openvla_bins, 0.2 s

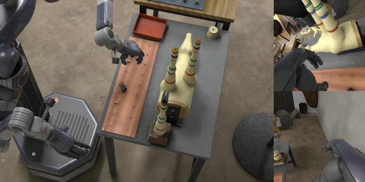R -221 173 1498, 33 10 94, 72 62 -32, 96, tips 15 -12 123, 21 106 124, 4 106 125, -13 107 122, -28 104 102. L -23 -134 1873, -1 47 88, -98 18 -11, 44, tips 15 -18 124, 24 -77 125, 6 -76 125, -10 -40 66, -22 -39 60. Base. Camera 1847, 1 -47 -88

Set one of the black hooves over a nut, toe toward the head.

128 128 128 128 128 128 255 128 128 128 128 128 128 128 128 128 128 128 128 128 128 128 118 145 160 128 119 111 117 128 128 128 128 128 128 128 128 128 128 128 128 128 128 128 128 128 128
